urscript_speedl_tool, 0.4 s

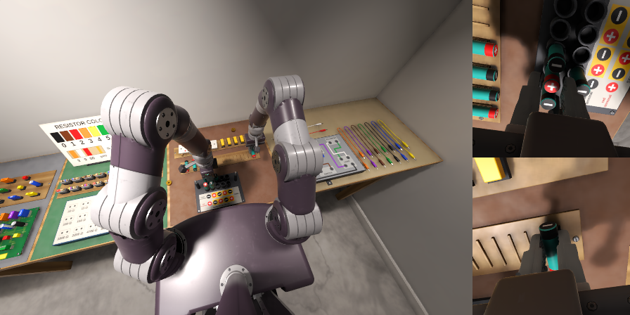R 88 711 483, -1 100 -1, 98 1 22, 17. L -123 661 309, 0 100 0, 23 0 -97, 25. Base. Camera 741, 0 85 52, 100 0 0

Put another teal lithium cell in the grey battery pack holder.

speedl(in_tool([-0.057, -0.120, -0.139, 0.56, -0.11, 0.65]), a=5) # right
rq_move(219) # right
speedl(in_tool([-0.077, -0.049, -0.176, -0.03, 0.68, 0.00]), a=5) # left
rq_move(187) # left
set_base([0.000, 0.000, 0.000])
